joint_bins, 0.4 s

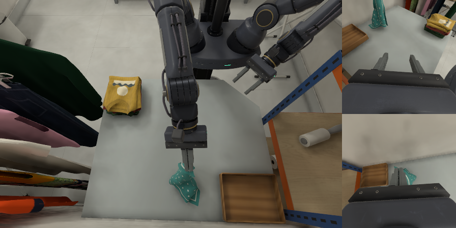R joints -11 42 -8 67 -16 28 14, 737 -167 288, 70 12 -70, 0 -99 -17, 1. L joints 50 27 61 138 -32 -4 -27, 396 60 206, 47 -67 -58, -82 -57 0, 61. Torso joints 535. Base. Camera 817 -208 817, -42 -3 -91, -3 100 -2

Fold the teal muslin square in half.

110 102 117 149 120 129 139 0 128 128 128 128 128 128 128 141 128 128 128 128
